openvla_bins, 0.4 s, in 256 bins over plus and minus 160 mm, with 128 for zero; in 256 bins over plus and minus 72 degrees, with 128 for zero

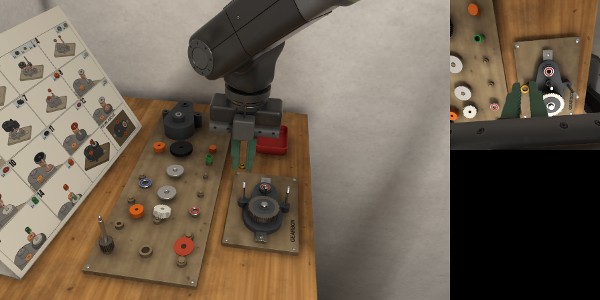R 31 21 664, -3 79 61, 99 11 -9, 12. Camera 498, 2 -79 -61

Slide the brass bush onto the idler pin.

157 149 122 128 128 129 14
